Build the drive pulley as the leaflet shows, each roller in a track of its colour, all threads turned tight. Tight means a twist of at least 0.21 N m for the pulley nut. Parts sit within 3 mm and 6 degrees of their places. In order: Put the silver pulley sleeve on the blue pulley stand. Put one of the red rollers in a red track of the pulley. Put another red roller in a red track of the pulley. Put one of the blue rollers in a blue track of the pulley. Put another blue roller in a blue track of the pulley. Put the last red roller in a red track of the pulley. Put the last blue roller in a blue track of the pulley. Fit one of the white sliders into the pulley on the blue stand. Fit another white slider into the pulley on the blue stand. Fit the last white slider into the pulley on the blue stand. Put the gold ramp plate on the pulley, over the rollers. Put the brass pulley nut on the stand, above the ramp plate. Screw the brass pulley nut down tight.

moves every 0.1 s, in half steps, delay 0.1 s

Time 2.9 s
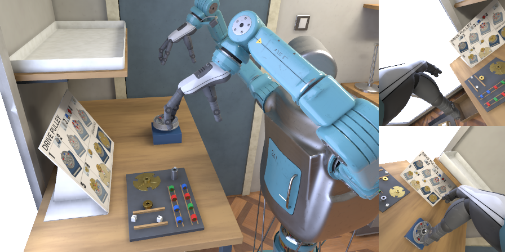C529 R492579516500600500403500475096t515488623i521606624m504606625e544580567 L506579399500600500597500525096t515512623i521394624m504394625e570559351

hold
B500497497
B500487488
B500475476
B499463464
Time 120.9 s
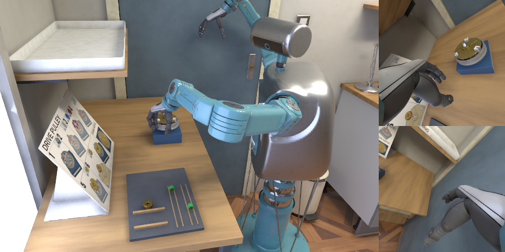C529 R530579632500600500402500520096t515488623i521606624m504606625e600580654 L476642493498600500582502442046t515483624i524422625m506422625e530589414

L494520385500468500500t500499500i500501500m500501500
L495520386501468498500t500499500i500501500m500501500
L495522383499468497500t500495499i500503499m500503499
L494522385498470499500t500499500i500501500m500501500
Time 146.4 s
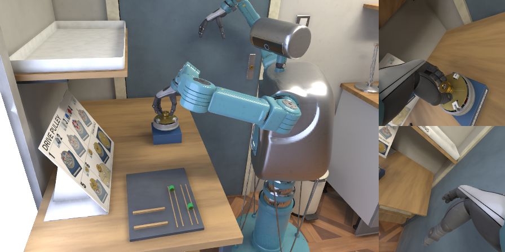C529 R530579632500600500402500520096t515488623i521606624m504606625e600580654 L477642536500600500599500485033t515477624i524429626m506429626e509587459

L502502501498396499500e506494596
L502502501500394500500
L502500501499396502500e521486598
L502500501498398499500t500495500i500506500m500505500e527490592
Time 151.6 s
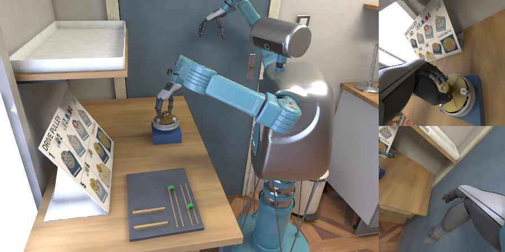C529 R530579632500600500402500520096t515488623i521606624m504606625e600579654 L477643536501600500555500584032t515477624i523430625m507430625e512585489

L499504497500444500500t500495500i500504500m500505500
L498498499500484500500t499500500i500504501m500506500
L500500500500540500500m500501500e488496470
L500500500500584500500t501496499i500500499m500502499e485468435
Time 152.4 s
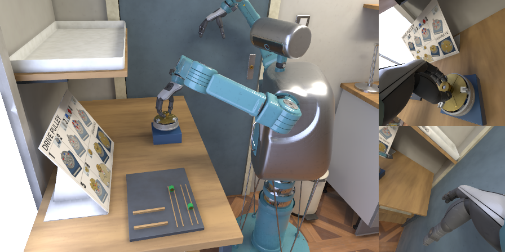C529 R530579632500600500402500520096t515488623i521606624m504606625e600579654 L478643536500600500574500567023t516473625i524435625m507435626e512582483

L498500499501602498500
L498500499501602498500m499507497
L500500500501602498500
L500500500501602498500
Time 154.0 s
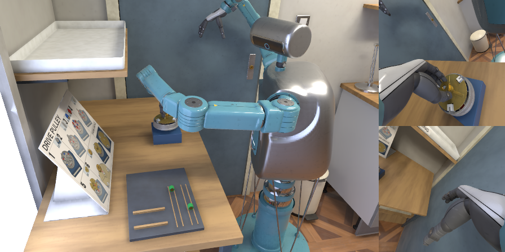C529 R530579632500600500402500520096t515488623i521606624m504606625e600579654 L478642536501600500457501410027t516475625i523433625m506433626e506605460

Lt500504500m500496500
L500500500t499503500
Lm501498500
L500500500497470501500
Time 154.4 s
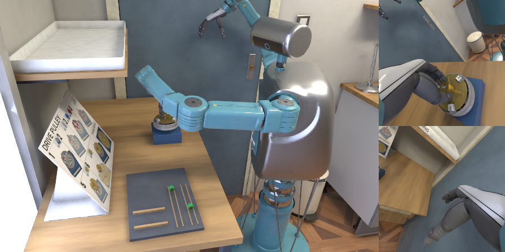C529 R530579632500600500402500520096t515488623i521606624m504606625e600579654 L477643536501600501455501411033t516478625i523429625m506429626e506605461

L498502499497426501500t500499500
L499500497500402500500e516466421
L501498498502402501500
L502498501502408501500e517446464
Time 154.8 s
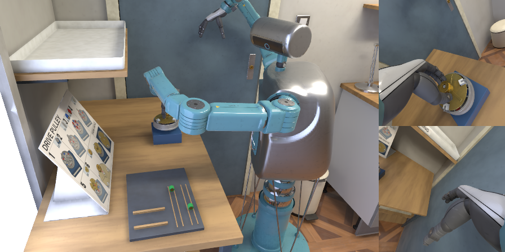C529 R530579632500600500402500520096t515488623i521606624m504606625e600579654 L477643536500600499497499400034t515478625i523429625m507429626e507602450

L502500501501410498500
L502500501501410498500
L500500500500404500500e498480522
L500500500500394500500
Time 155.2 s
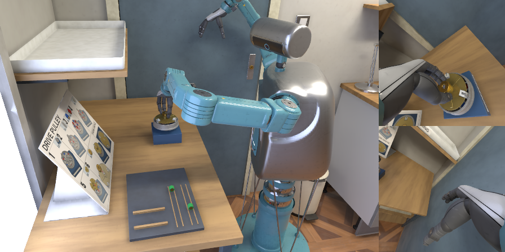C529 R530579632500600500402500520096t515488623i521606624m504606625e600580654 L478643536500600499560499420033t515477625i523429625m507429626e510591446

L499500502502386501500
L499498502501386503500t500498500i500501500m500502500
L499498502499390502500t500493500i500505500m500506500
L500500500500398500500
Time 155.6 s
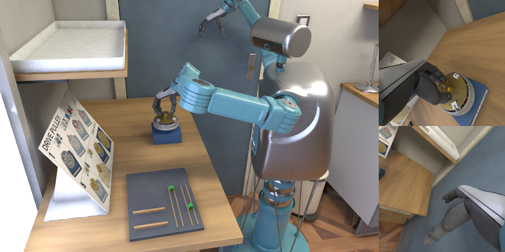C529 R530579632500600500402500520096t515488623i521606624m504606625e600579654 L477643536500600500599500487033t515477625i523429625m507429626e508588459

L500500500500422500500t500498500i500505500m500506500
L500500500498454499500i500505500m500506499e505494547
L500502500498478499500i500505500m500501499
Lt501490497i500503499m500504498
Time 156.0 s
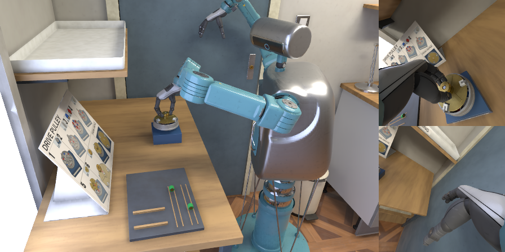C529 R530579632500600500402500520096t515488623i521606624m504606625e600580654 L477643536500600500591500540025t514475625i523434626m507435626e509587474

Lt503478494i499507498m499508497
Lt503471490i498511496m499512495
Lm499512495
L498500499500516500500i498512496m499513495
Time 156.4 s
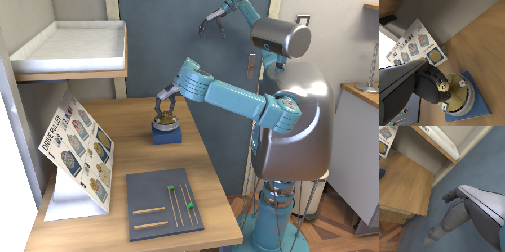C529 R530579632500600500402500520096t515488623i521606624m504606625e600580654 L478643536500600500589500546022t514473624i524435626m506436625e509587475

L498500499501542498500t504473491i498513496
L498500499501560498500t504471489i498513495
L498500499500566500500t503470489i498514495m500513494
L500500500500568500500
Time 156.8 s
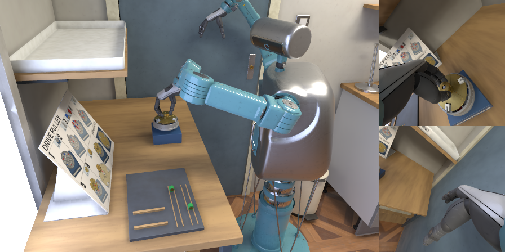C529 R530579632500600500402500520096t515488623i521606624m504606625e600580654 L477643536500600500598500521021t516472625i523436625m505437625e508587468

L500500500500566500500e503504439
L500500500500558500500
L500498500501544498500
L500498500501534498500
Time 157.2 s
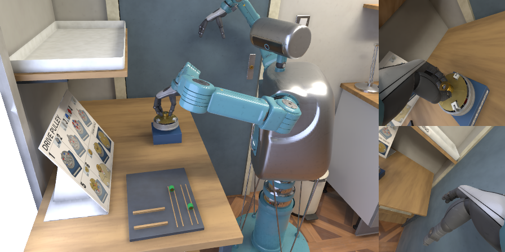C529 R530579632500600500402500520096t515488623i521606624m504606625e600580654 L477643536500600499597500474020t516472625i524436625m505437625e509588457

L500500500502532501500
L500500500502532501500
L500498500500532500500t500470489m500512495
L500498500500532500500
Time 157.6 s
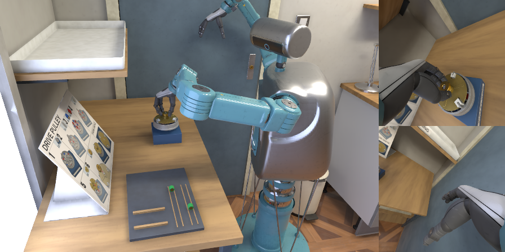C529 R530579632500600500402500520096t515488623i521606624m504606625e600580654 L477643536500600500587500451020t516472625i524435625m505437625e509591451

L500500500500532500500
L500500500500526500500
L500498500501516498500
L500498500501512498500
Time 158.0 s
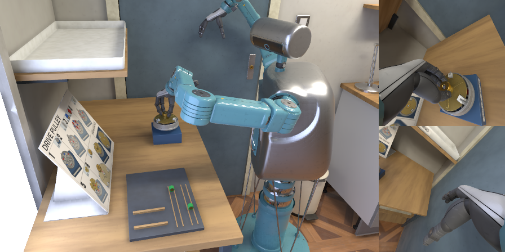C529 R530579632500600500402500520096t515488623i521606624m504606625e600580654 L477643536500600500575500434021t515472625i524435625m505437625e509593447

L500500500500510500500e502496497
L500500500500510500500
L500498500500512500500
L500498500500516500500
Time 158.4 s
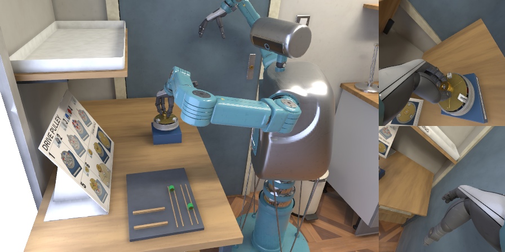C529 R530578632500600500402500520096t515488623i521606624m504606625e600579654 L477643536500600500569500427021t515472625i524435625m505437625e510593447

L500498500500524500500
L500498500500530500500
L500498500500532500500
L500498500500532500500
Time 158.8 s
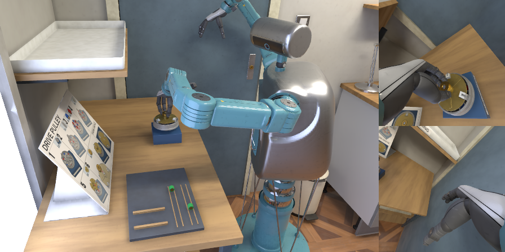C529 R530579632500600500402500520096t515488623i521606624m504606625e600579654 L477643536500600500556500417021t515472625i524435625m505437625e509595445

L500498500500532500500t500471489
L500498500500532500500
L500498500500532500500
L500498500500532500500
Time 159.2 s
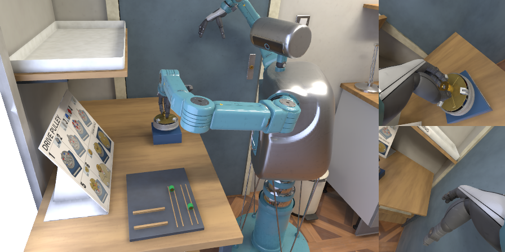C529 R530579632500600500402500520096t515488623i521606624m504606625e600579654 L477643536500600500537500407021t515472625i524435625m505437625e509599446

L500498500500534500500
L500498500500528500500e497506510
L500498500500518500500
L502498501500512500500t498471489
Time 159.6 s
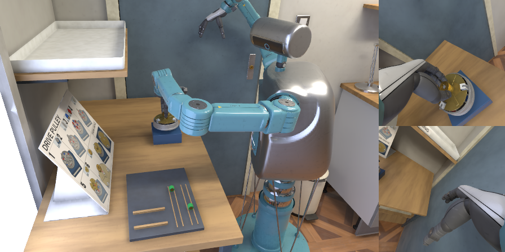C529 R530579632500600500402500520096t515488623i521606624m504606625e600579654 L477643536500600500513500401020t516472625i523435625m505437625e508602447

L502498501500512500500
L500498500500512500500
L500498500500512500500
L502498501500512500500
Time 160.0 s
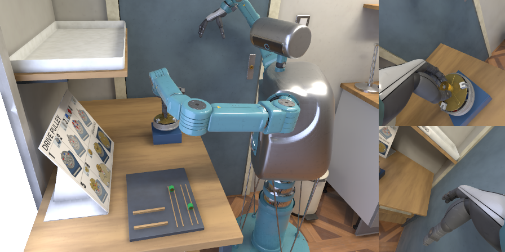C529 R530579632500600500402500520096t515488623i521606624m504606625e600579654 L477643536500600500505500400020t516472625i523435625m505437625e508602449

L502498501500512500500t496471489i498515495m501512495
L502498501500512500500
L500498500500512500500
L500498500500512500500
